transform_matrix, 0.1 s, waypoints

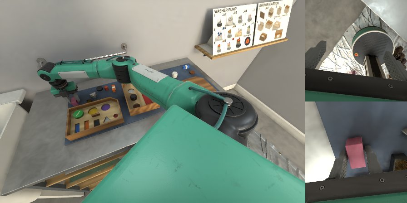R 755 -102 35, 0 0 -100, -47 -88 0, 34. L 447 306 345, 0 0 -100, 0 -100 0, 110. Base. Head -50 50. Camera 92 -68 566, 42 -48 -77, -76 -64 -1
right matrix: 0.885 -0.466 0.001 0.755 -0.466 -0.885 -0.002 -0.102 0.002 0.002 -1.000 0.035; gripper: 0.034
left matrix: 1.000 0.001 0.002 0.447 0.001 -1.000 0.002 0.306 0.002 -0.002 -1.000 0.345; gripper: 0.110
base: 0.000 0.000 0.000
head: -0.870 0.875

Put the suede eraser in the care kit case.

right matrix: 0.880 -0.475 -0.004 0.756 -0.475 -0.880 -0.005 -0.102 -0.001 0.006 -1.000 0.036; gripper: 0.015
left matrix: 1.000 0.001 0.001 0.447 0.001 -1.000 0.000 0.306 0.001 0.000 -1.000 0.345
head: -0.861 0.874
